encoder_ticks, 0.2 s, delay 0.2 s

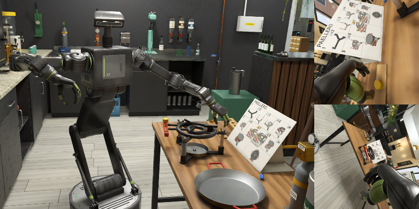R joints 69 96 -61 100 132 -67 -90, 404 -427 313, 42 2 -91, 15 98 9, 27, tips 15 26 125, 21 68 126, 4 68 125, -13 69 122, -27 70 109. L joints 36 52 -36 76 26 -58 24, 569 502 75, -1 34 -94, -98 -18 -5, 46, tips 15 -16 124, 24 -77 125, 7 -77 125, -10 -40 66, -21 -39 60. Torso joints 457. Base. Camera 1729 -1022 734, -73 62 -28, 64 77 5
2830,3145,1351,3182,3552,1280,1026,27,15,26,125,21,68,126,4,68,125,-13,69,122,-27,70,109,2453,2639,1639,2912,2342,1393,2320,46,15,-16,124,24,-77,125,7,-77,125,-10,-40,66,-21,-39,60,457,0,0,2048

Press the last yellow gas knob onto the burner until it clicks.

2830,3145,1350,3182,3552,1280,1026,27,15,26,125,21,69,125,4,68,125,-13,69,122,-27,70,109,2447,2633,1628,2897,2326,1413,2331,46,15,-17,124,24,-77,125,7,-77,125,-10,-41,66,-21,-39,60,457,0,0,2048
